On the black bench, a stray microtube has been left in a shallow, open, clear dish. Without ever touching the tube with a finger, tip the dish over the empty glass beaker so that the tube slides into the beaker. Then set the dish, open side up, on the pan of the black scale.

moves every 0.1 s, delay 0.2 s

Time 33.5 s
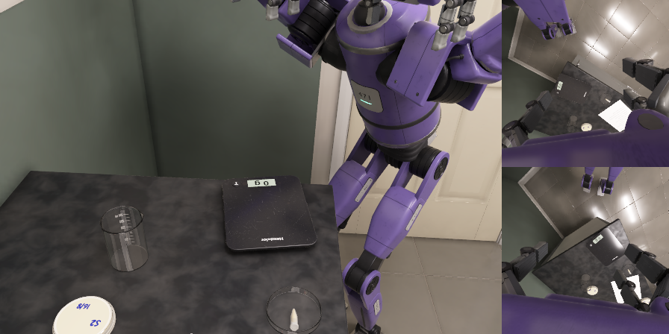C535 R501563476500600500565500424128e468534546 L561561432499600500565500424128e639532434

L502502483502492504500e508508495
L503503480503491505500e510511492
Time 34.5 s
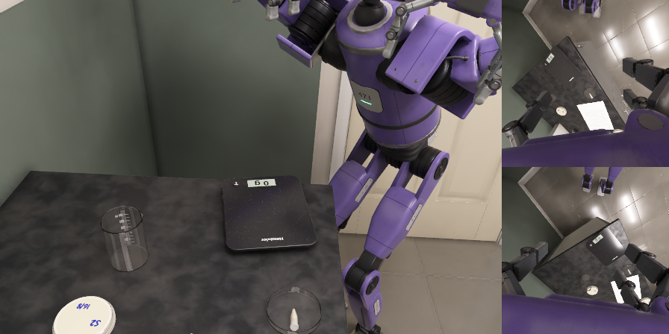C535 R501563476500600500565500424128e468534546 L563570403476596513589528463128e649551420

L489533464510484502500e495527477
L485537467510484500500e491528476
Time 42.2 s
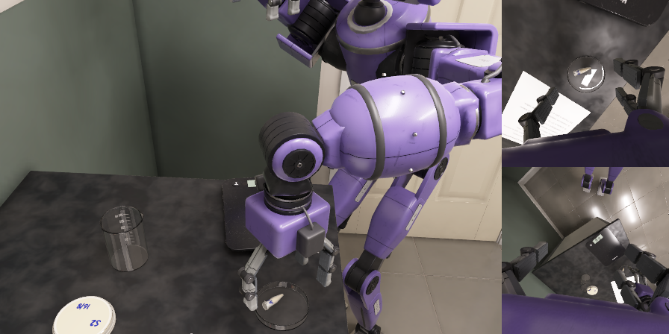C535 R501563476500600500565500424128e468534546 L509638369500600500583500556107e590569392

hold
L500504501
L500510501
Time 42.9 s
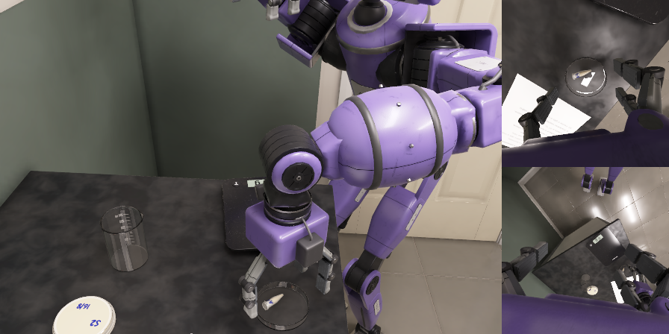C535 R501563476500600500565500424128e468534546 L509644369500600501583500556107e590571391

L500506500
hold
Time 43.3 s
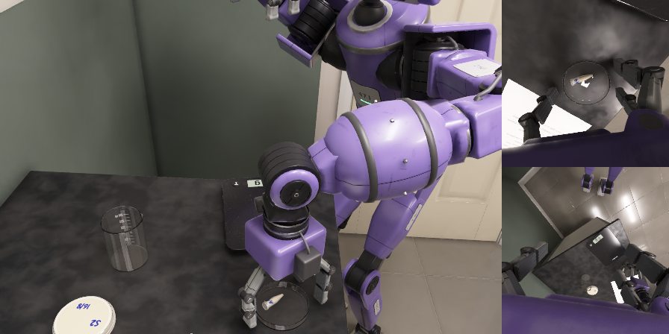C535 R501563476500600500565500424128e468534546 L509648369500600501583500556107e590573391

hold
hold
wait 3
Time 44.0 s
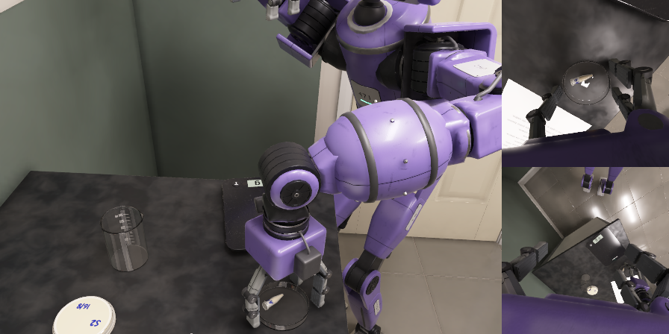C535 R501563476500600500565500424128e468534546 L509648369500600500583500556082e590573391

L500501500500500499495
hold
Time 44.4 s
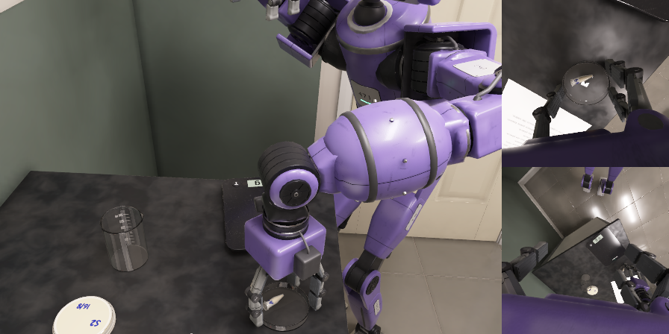C535 R501563476500600500565500424128e468534546 L509648369500600500583499556082e589573391

L500493500
L498482500
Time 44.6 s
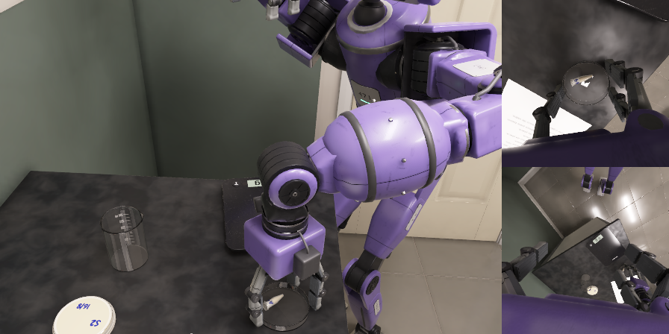C535 R501563476500600500565500424128e468534546 L509648369500600500583500556082e589573391

L495473502
L488465506500499501500
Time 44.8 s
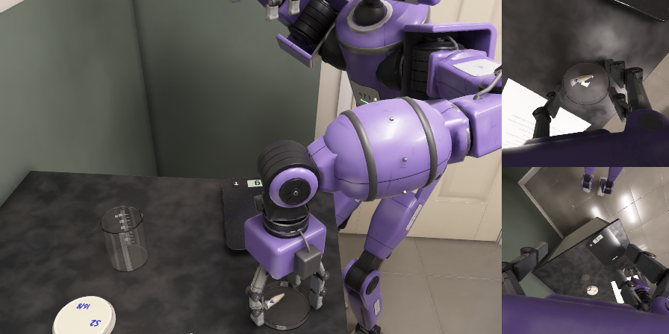C535 R501563475500600500565500424128e468534546 L509646369501600501583499556082e589572391

L479461511500498500500e482485507
L469464515499497500500e472485509
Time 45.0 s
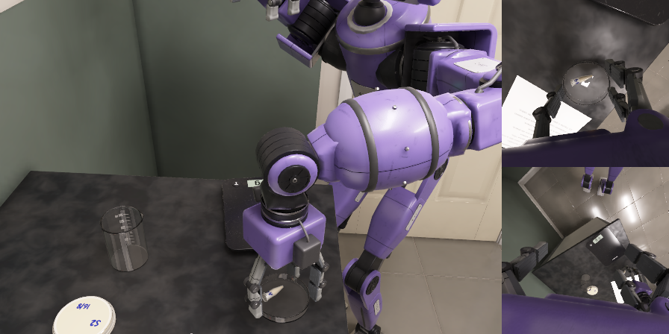C535 R501563476500600500565500424128e468534546 L508639370500600501583499556082e588569392

L462471518499496500500e465488511
L458478519500495500500e461491513
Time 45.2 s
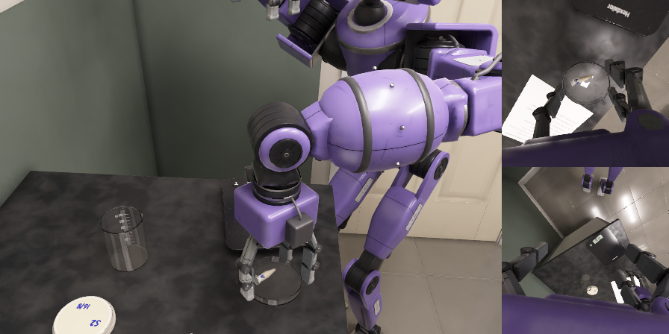C535 R501563475500600500565500424128e468534546 L502630373500600501581500558082e582566394

L456483520501495501500e459493515
L455487521503496503500e461498515
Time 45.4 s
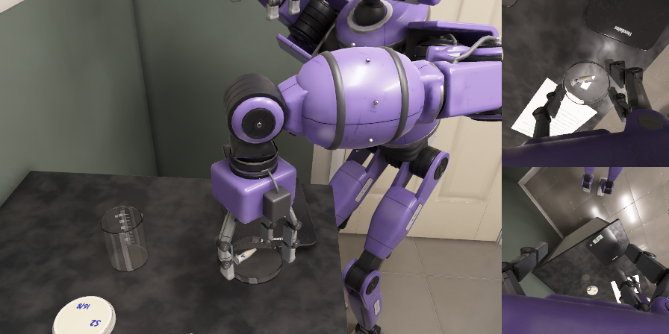C535 R501563476500600500565500424128e468534546 L494624377500600500579500561082e573564397

L455489521505496505500
L456489520508496509500
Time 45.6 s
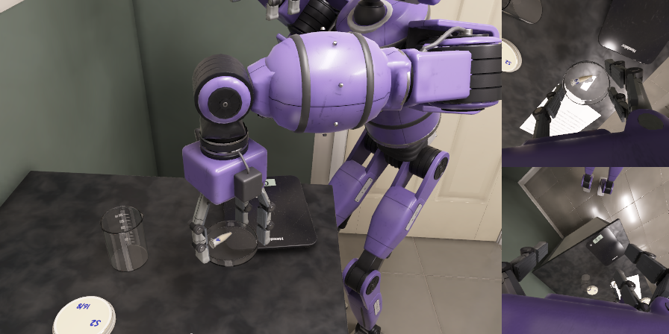C535 R501563476500600500565500424128e468534546 L484621381499600502577499564082e564563400

L458491519511497511500
L460493518512497512500
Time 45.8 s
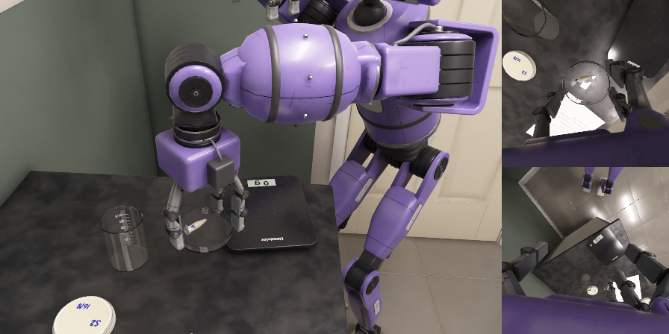C535 R501563476500600500565500424128e468534546 L473618386495600507575499566082e557565403

L462495517512497512500
L462496516513497512500
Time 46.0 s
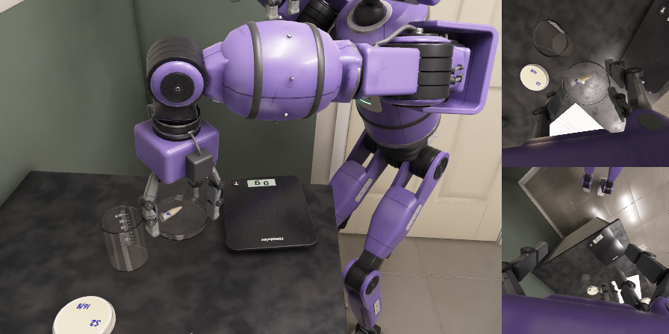C535 R501563476500600500564500424128e468534546 L464616390486598515574500568082e552567405

L463497516513498513500
L464499516512498513500
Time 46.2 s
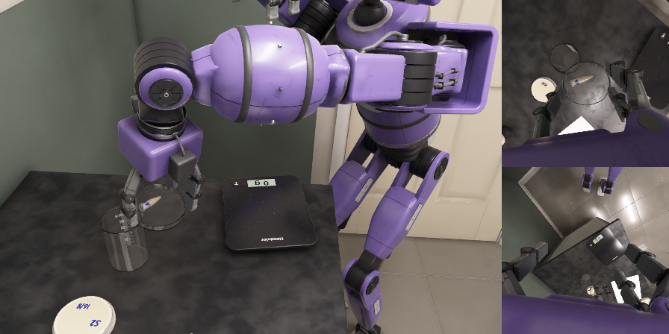C535 R501563476500600500565500424128e468534546 L456615394478594524572499569082e547570407

R500500500 L466499515512498513500
L470501513511499512500
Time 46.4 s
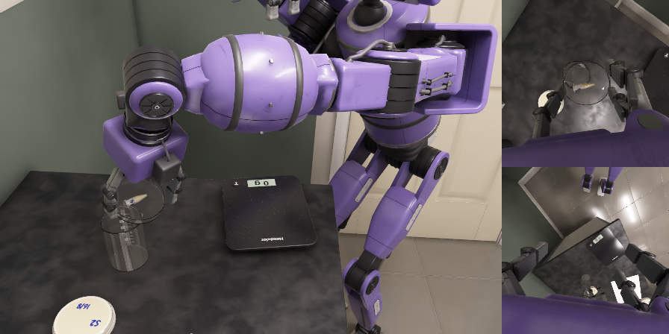C535 R501563476500600500565500424128e468534546 L448615398468589533571499570082e544574408

L476502510509499510500
L483501507506499507500
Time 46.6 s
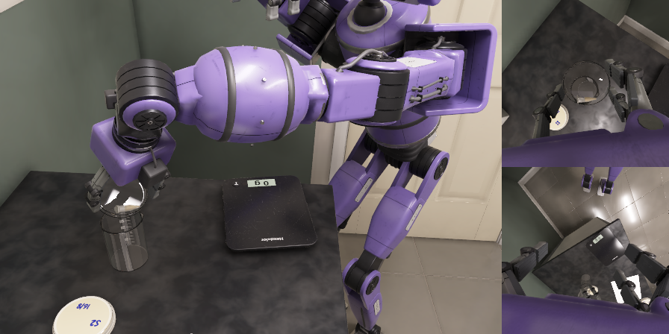C535 R501563476500600500565500424128e468534546 L440614401460582540570499571082e541578409

L490501504504500505500
L496500502
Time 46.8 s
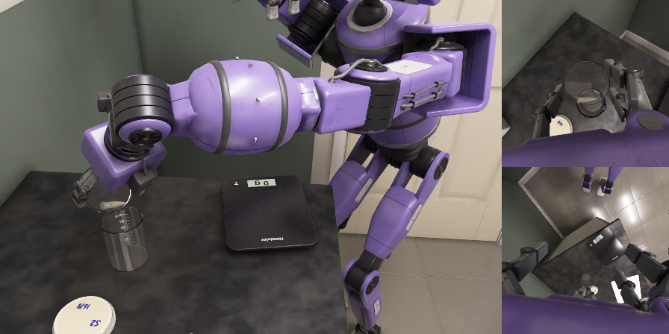C535 R501563476500600500565500424128e468534546 L435615403454577545570500572082e539580410

hold
hold
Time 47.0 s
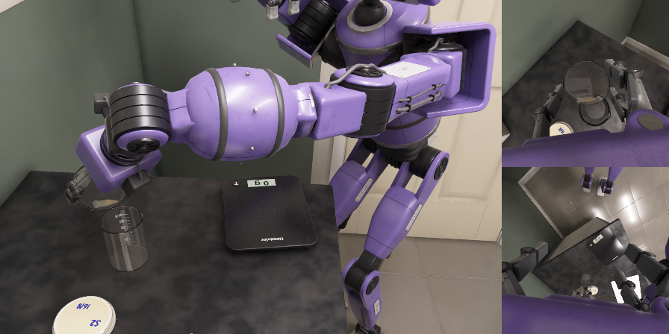C535 R501563476500600500565500424128e468534546 L434615403452574547570500571082e539581410

hold
L501499499502500502500
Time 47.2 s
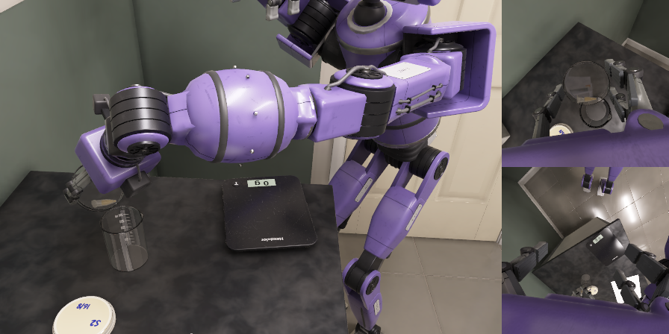C535 R501563476500600500565500424128e468534546 L434615404452574547570500571082e539581410

L502499498504500504500
L503499498508500507500
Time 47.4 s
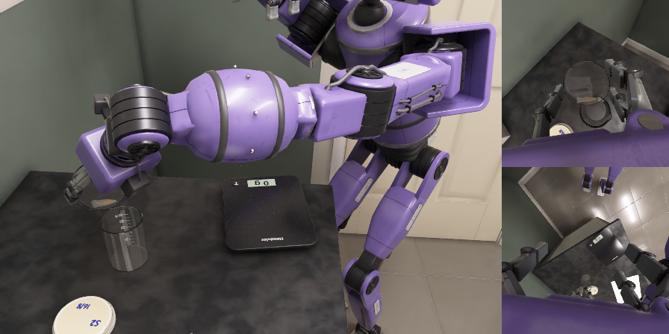C535 R501563476500600500565500424128e468534546 L434615404451573547570500571082e540581409

L504498499511500510500
L505498498512500512500
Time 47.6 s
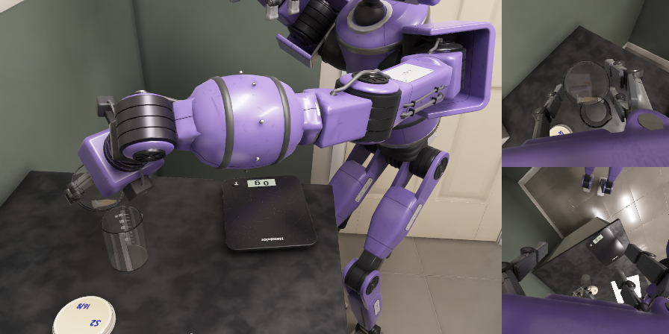C535 R501563476500600500565500424128e468534546 L434615403448568551570500571082e543584407

L506499498512500513500
L506500498512500513500e520521486
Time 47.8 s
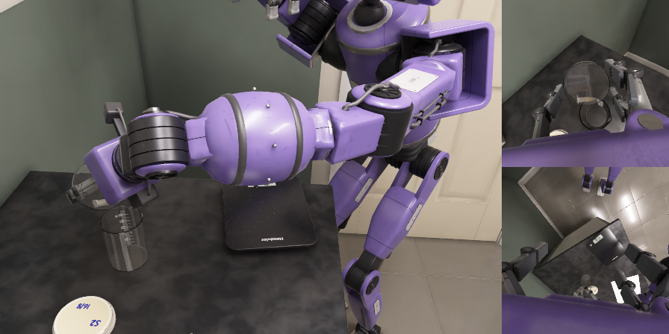C535 R501563476500600500565500424128e468534546 L435614403442558557570500572082e547588402

L505501497513501512500e514522491
L504502497513501512500e510526494
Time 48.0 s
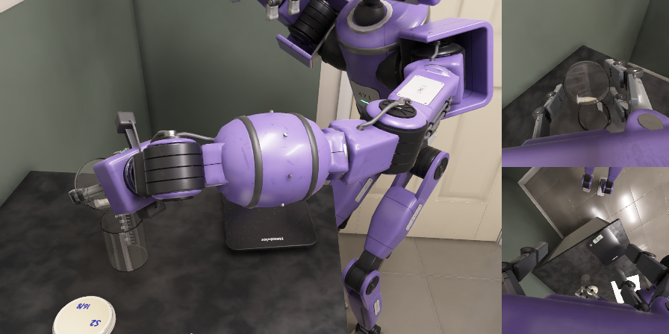C535 R501563476500600500565500424128e468534546 L437614403437547561570500572082e552593399

L505506496512500512500
L504500495512500512500
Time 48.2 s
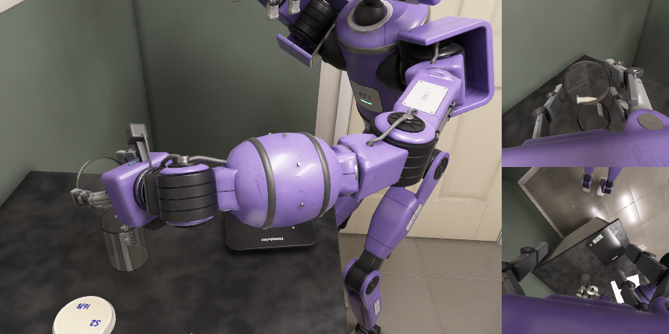C535 R501563476500600500564500424128e468535546 L438615402433535566570499571082e554599398

L505504496511500511500
L503502497509500510500
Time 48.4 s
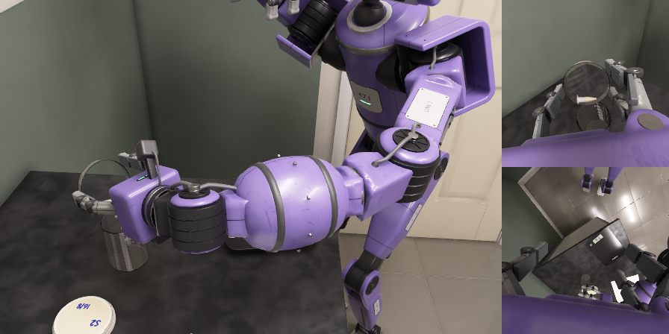C535 R501563475500600500565500424128e468534546 L439615401431523568570500571082e556604397

L503502497508500508500
L503501498508500507500
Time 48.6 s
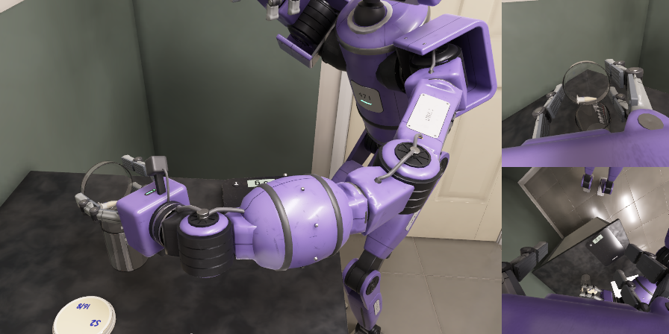C535 R501563476500600500565500424128e468534546 L439616400429512569570500571082e558609397

L503501498508500508500
L503501497507500508500
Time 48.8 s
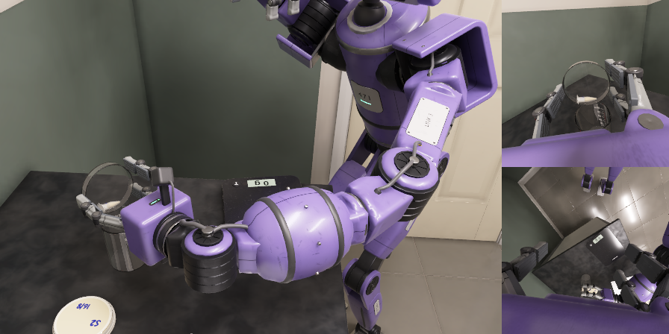C535 R501563476500600500565500424128e468534546 L440616399429504570570500572082e558613397

L502501497507500507500
L502499498508500507500
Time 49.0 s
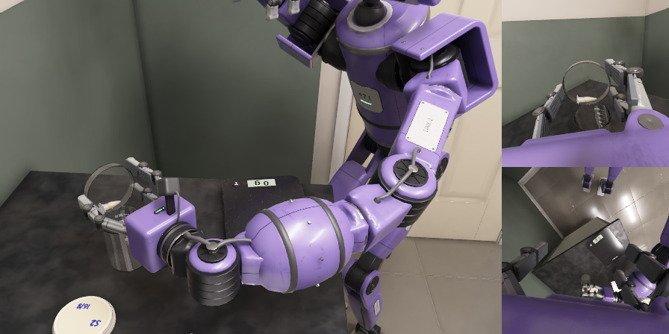C535 R501563476500600500565500424128e468534546 L441616399429496570570500572082e558617398

L502499498507500507500
L502495498507500507500
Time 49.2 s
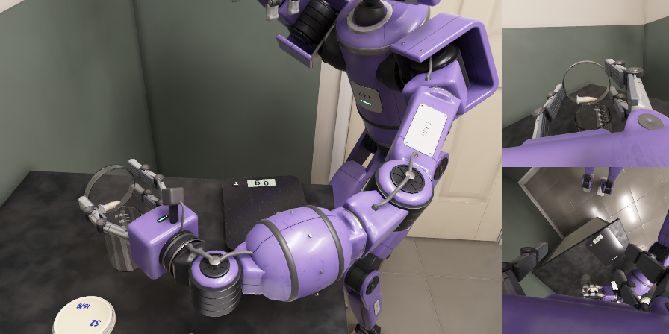C535 R501563476500600500565500424128e468534546 L441616398429488569570500571082e557620399

L503490498507500507500
L502491499505500505500
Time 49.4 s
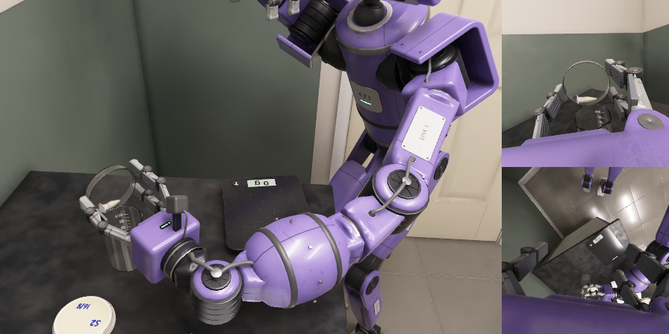C535 R501563476500600500565500424128e468534546 L442615398430480569570500571082e556622401

L501494499503500503500
hold
